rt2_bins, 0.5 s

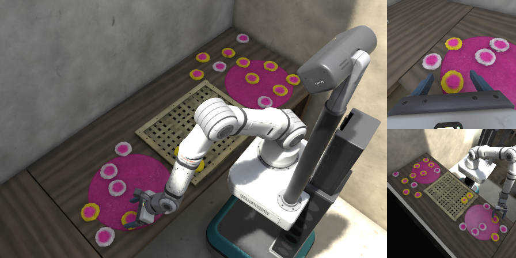R 372 521 73, 61 39 -69, 54 -84 0, 90. Base. Camera -155 822 1360, 36 -47 -80, -79 -62 1

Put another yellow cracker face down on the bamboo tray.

0 130 130 92 130 125 128 57 128 128 128
